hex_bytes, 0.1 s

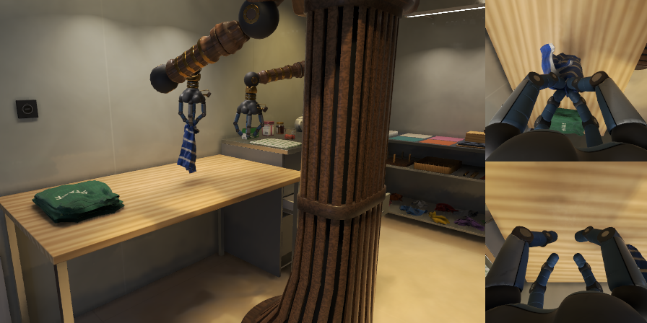R 29 261 1847, -6 100 6, -100 -6 -2, 54, tips 0 -37 179, 37 0 179, 0 37 179, -37 0 179. L -266 199 1783, -7 99 7, 100 7 1, 7, tips 0 15 174, 15 1 173, 0 -12 172, -15 1 173. Base. Camera 1319, 0 22 98, 100 0 0

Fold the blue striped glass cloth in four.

800800800800800800B9B800800800800800800800800800800800800800800800800800800FFF800800800800800800800800800800800800800800800
